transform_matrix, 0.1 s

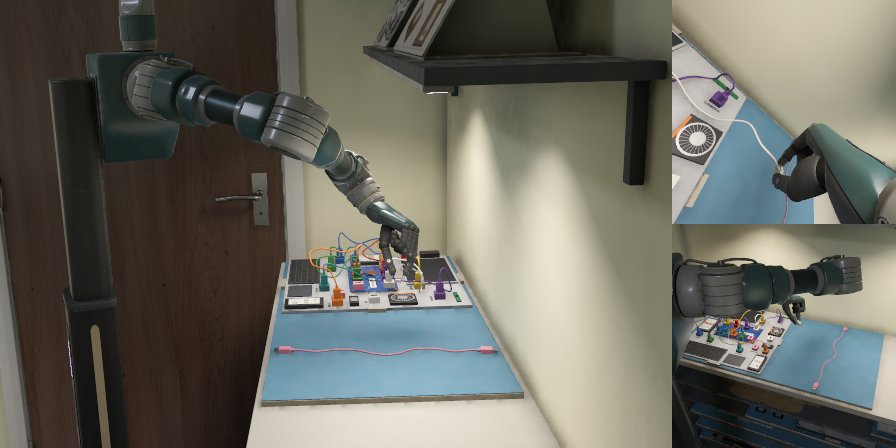R 483 -342 123, -18 -31 -93, 83 -55 3, 4, tips 15 33 125, 15 59 126, 6 45 63, -10 43 56, -22 42 51. Camera -222 -1780 593, 36 91 -23, 93 -37 -3
matrix: 0.525 0.833 -0.176 0.483 0.774 -0.553 -0.309 -0.342 -0.355 0.026 -0.934 0.123; gripper: 0.004; thumb: 0.015 0.033 0.125; index: 0.015 0.059 0.126; middle: 0.006 0.045 0.063; ring: -0.010 0.043 0.056; little: -0.022 0.042 0.051

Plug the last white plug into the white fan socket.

matrix: 0.517 0.853 -0.071 0.480 0.834 -0.520 -0.184 -0.323 -0.194 0.036 -0.980 0.123; gripper: 0.000; thumb: 0.016 0.044 0.122; index: 0.017 0.049 0.123; middle: 0.006 0.045 0.064; ring: -0.010 0.042 0.056; little: -0.022 0.041 0.051
